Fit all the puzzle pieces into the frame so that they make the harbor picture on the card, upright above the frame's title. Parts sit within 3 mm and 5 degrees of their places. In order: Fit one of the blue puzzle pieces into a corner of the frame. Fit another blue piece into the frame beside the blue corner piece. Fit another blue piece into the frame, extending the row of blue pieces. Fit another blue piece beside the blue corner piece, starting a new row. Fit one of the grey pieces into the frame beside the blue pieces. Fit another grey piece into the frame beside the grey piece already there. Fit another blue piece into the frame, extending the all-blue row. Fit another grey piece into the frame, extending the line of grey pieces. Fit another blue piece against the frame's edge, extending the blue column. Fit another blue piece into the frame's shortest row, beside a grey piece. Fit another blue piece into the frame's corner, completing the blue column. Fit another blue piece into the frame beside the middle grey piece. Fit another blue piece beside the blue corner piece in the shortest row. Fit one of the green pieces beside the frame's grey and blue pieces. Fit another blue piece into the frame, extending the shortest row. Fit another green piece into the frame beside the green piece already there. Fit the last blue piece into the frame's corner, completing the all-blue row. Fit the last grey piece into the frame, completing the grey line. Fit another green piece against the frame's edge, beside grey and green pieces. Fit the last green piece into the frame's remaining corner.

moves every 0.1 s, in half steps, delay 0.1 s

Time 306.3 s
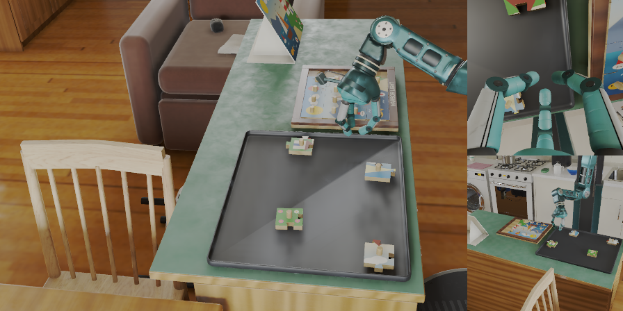C535 R556701559496600506579500562023t500481653i517510653m483510653e623658531

R544502388491488492500
R537508423493492495500
R521514457494496497500
R509518483
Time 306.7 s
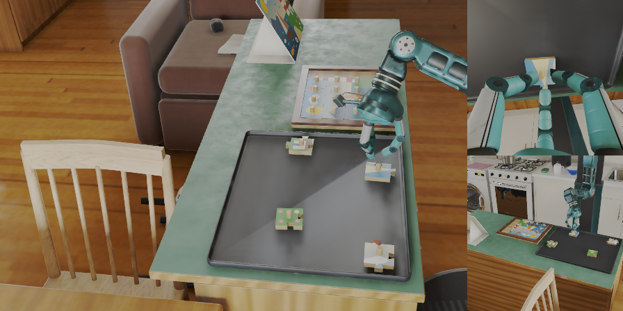C535 R565701538499600501574500568023t500481653i517510653m483510653e636658523

R503516496498498498500
R500510500
hold
hold
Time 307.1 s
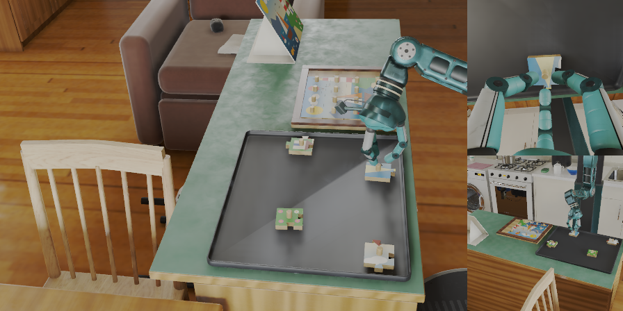C535 R565704537500600500573500568023t500481653i517510653m483510653e637658522

hold
R500514502
R500526502t500501500i499499500m501500500
R500530500t500504499i494497498m505497498
R500524500t500502500i497498500m502499500
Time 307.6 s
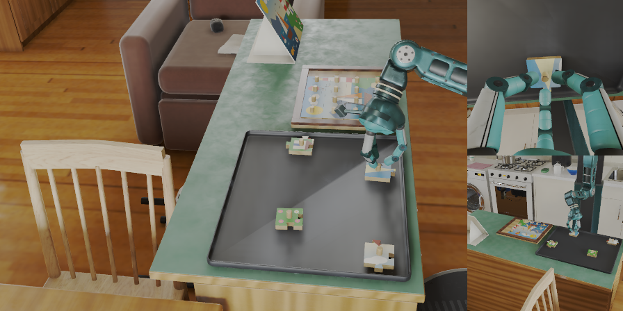C535 R565707537501600500573500568022t500481653i517510653m483510653e638658522

R500514500t500505500i495497500m504498500
R500504500m503498500
Rt500505500i496498500m504498500
Rt500502499i496498498m503498499
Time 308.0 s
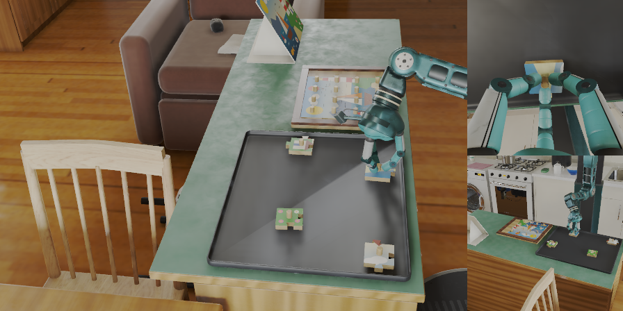C535 R565710537500600500573500568012t500486652i512507653m487507652e638658522

Rt500505498i493496496m507496497
Rt500508496i489494494m510494494
Rt500508496i490494494m510494494
R500498500
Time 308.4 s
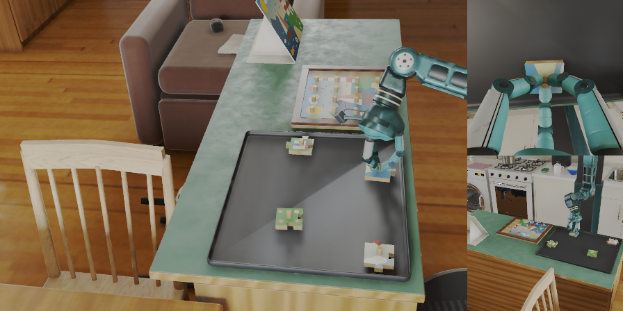C535 R565710537500600500573500568008t500488652i510506652m489506652e638658522

R500484500
R500470502
R493456507500504500500
R485452518500510500500
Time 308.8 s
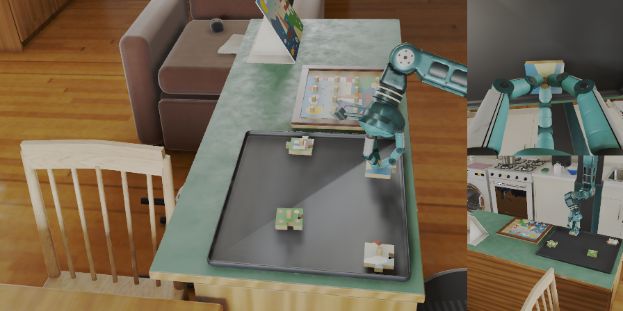C535 R565707537500600500573500568007t500488652i510506652m489506652e638658522

R460466550500522500500
R434484585502536498500
R419490611502546498500
R419488625502548498500
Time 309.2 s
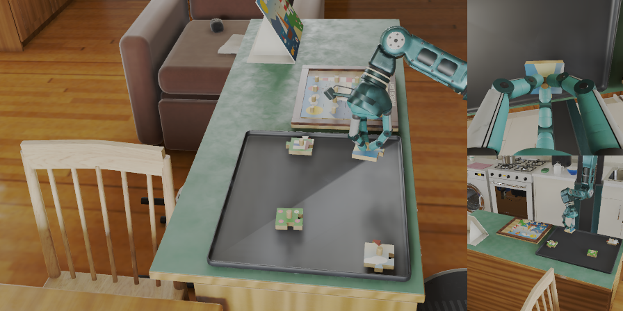C535 R557700547501600500583499556007t500488652i510506652m489506652e628658527

R428484632502550500500
R436478634502548500500
R448470635502548502500
R455464639504548503500
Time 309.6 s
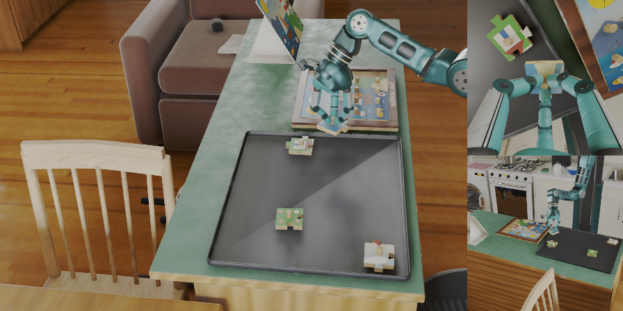C535 R542697574502600500597498523007t500488652i510506652m489506652e610654540

R465460642504546503500
R473456642504544503500
R483450641502544502500
R494446639502544502500
